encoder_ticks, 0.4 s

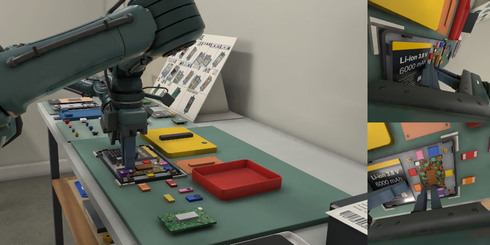R joints 112 7 -109 101 -70 71 -93, 371 39 33, 0 0 -100, 0 -100 0, 11. L joints 83 63 -96 116 -50 39 -153, 398 93 35, 2 -84 -54, -1 -54 84, 0. Torso joints 245. Base. Camera 118 -780 341, 41 88 -25, 91 -42 2
3324,2123,810,3193,1253,2859,987,11,2990,2767,960,3373,1482,2497,307,0,245,0,0,2048

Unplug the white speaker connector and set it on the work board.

3331,2125,820,3185,1265,2874,979,0,2987,2754,936,3367,1453,2500,323,0,243,0,0,2048
